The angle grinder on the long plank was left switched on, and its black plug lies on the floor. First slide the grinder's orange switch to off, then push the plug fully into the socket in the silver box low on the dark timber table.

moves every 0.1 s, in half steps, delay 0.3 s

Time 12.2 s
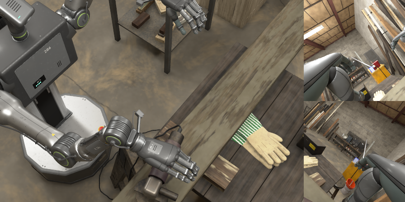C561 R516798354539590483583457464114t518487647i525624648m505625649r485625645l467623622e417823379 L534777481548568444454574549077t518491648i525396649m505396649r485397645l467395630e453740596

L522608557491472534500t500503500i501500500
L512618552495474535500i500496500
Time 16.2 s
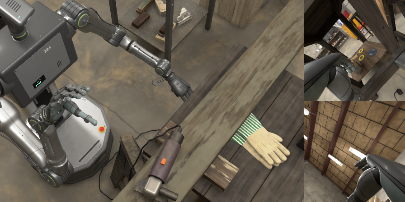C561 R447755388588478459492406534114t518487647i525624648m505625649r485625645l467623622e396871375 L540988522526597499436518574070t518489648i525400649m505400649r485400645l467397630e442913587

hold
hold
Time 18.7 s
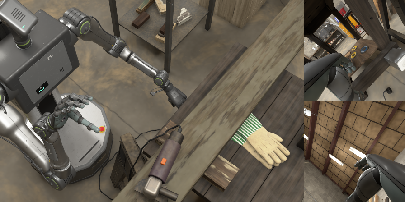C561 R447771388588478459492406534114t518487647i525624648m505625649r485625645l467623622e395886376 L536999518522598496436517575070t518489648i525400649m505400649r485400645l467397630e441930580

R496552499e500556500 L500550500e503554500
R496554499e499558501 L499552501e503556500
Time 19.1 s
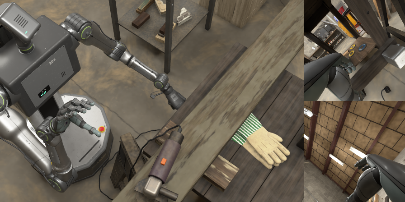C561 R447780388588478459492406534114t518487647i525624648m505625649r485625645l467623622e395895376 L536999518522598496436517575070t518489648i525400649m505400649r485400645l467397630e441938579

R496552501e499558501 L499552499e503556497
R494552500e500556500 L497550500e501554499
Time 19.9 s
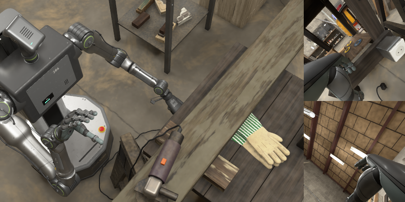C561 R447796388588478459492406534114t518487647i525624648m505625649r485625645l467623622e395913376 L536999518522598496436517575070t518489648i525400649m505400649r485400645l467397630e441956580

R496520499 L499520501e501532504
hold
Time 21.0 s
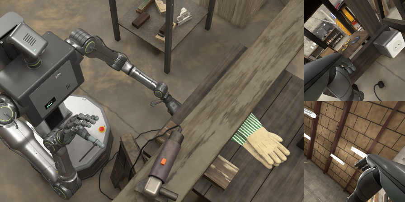C561 R447805388588478459492406534114t518487647i525624648m505625649r485625645l467623622e396921375 L535999518522598496436517575070t518489648i525400649m505400649r485400645l467397630e441966581

R497552500e499558504 L500552500e503552497
R496564501e496572510 L500564500e504558493
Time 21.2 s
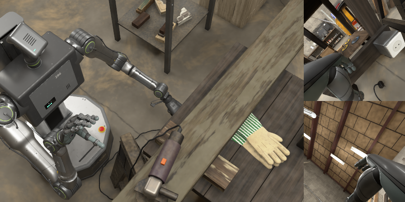C561 R447805388588478459492406534114t518487647i525624648m505625649r485625645l467623622e396922375 L535999518522598496436517575070t518489648i525400649m505400649r485400645l467397630e441967580

R494564500e496570507 L499562499e503558494
R496564499e496570507 L497562500e503558494
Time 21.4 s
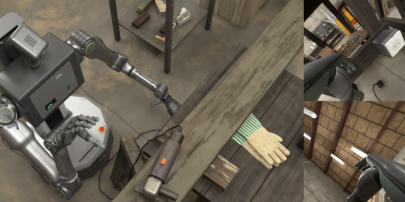C561 R447808388588478459492406534114t518487647i525624648m505625649r485625645l467623622e396925375 L535999518522598496436517575070t518489648i525400649m505400649r485400645l467397630e441970580

R496556499e499560501 L499552499e501556499
R497554500e499560501 L499552501e501556499
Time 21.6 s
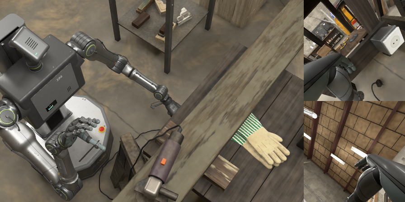C561 R447813388588478459492406534114t518487647i525624648m505625649r485625645l467623622e396930375 L536999518522598496436517575070t518489648i525400649m505400649r485400645l467397630e441974580

R497554500e499558501 L500552500e503556497
R497552500e499558501 L499552501e501554499
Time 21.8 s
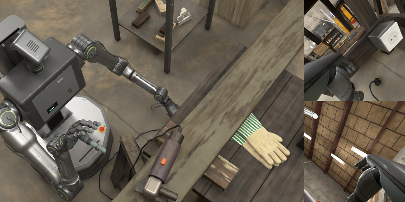C561 R447818388588478459492406534114t518487647i525624648m505625649r485625645l467623622e395935376 L536999518522598496436517575070t518489648i525400649m505400649r485400645l467397630e441979580

R497550500e500556500 L500550500e501554499
R497550500e500556500 L499550499e501554499
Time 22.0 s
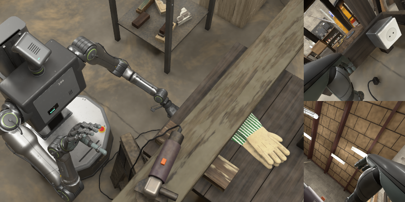C561 R447822388588478459492406534114t518487647i525624648m505625649r485625645l467623622e395940376 L535999518522598496436517575070t518489648i525400649m505400649r485400645l467397630e441983580

R497552500e499558501 L500552500e503556497
R497554500e499560501 L500554500e503556497
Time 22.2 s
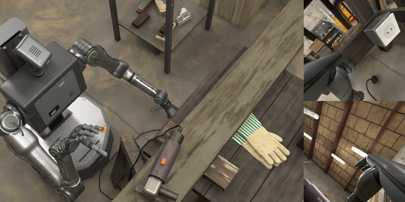C561 R447828388588478459492406534114t518487647i525624648m505625649r485625645l467623622e395944376 L536999518522598496436517575070t518489648i525400649m505400649r485400645l467397630e441988580

R496554499e499558501 L500552500e501556499
R497554500e499558501 L499552499e501556499
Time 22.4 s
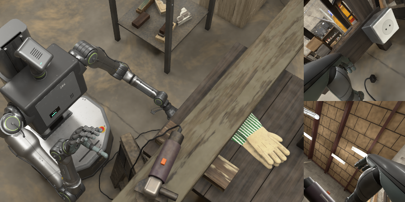C561 R447832388588477459492406534114t518487647i525624648m505625649r485625645l467623622e395948376 L536999518522598496436517575070t518489648i525400649m505400649r485400645l467397630e441992580

R497552500e499558501 L499550499e501556499
R497552500e499556501 L499550501e501554499
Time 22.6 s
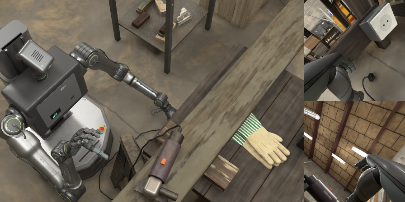C561 R447836388588478459492406534114t518487647i525624648m505625649r485625645l467623622e395953376 L536999518522598496436517575070t518489648i525400649m505400649r485400645l467397630e441996579

R497550500e500556500 L500550500e501554499
R496546499e500550497 L500546500e501554501
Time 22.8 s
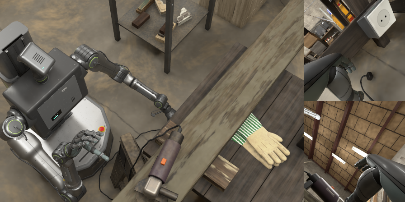C561 R447841388588478459492406534114t518487647i525624648m505625649r485625645l467623622e395957376 L536999518522598496436517575070t518489648i525400649m505400649r485400645l467397630e441999579

R496538499e503540492 L500538500e500552506
R497526500e501528493 L500524500e500536506
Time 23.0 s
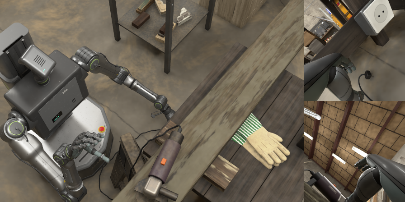C561 R447844388588478459492406534114t518487647i525624648m505625649r485625645l467623622e395961376 L535999518522598496436517575070t518489648i525400649m505400649r485400645l467397630e441999579

hold
hold
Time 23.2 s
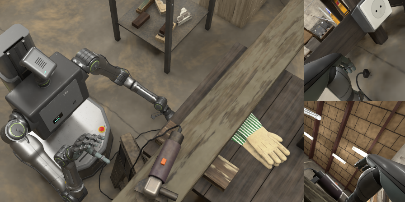C561 R447849388588477459492406534114t518487647i525624648m505625649r485625645l467623622e395966376 L535999518522598496436517575070t518489648i525400649m505400649r485400645l467397630e441999580

hold
hold
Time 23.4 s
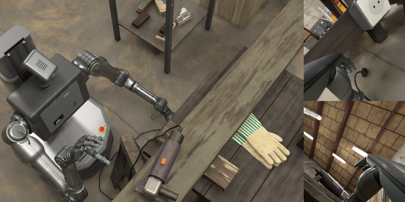C561 R447852388588478459492406534114t518487647i525624648m505625649r485625645l467623622e396968375 L536999518522598496436517575070t518489648i525400649m505400649r485400645l467397630e441999580

L504506490494504503500
L510514482489506506500
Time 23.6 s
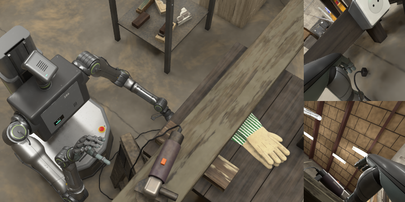C561 R447852388588478459492406534114t518487647i525624648m505625649r485625645l467623622e396968375 L536999518522597496436517575070t518489648i525400649m505400649r485400645l467397630e441999580

L519522473486510508500
L523526469482510510500
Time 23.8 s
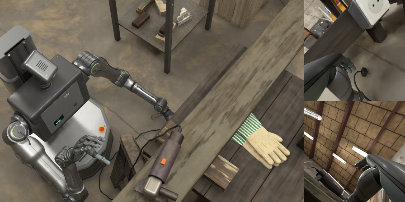C561 R447853388588478459492406534114t518487647i525624648m505625649r485625645l467623622e396969375 L536999518522598496436517575070t518489648i525400649m505400649r485400645l467397630e441999580

L526530466480512511500t500499500i500502500m500501500r500501500
L529534464483512514500t500497500r500502500l500501500
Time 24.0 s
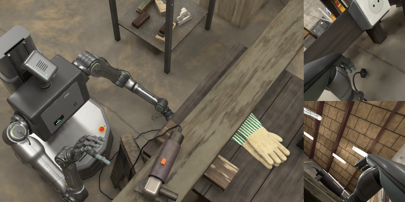C561 R447853388588478459492406534114t518487647i525624648m505625649r485625645l467623622e396969375 L536999516520598492437519575070t518489648i525400649m505400649r485400645l467397630e443999579

L530538462489512517500t500489499i500506500m500503500r500505500l500504500
L529538464497508520500t500498500i500502500r500502500l500502500
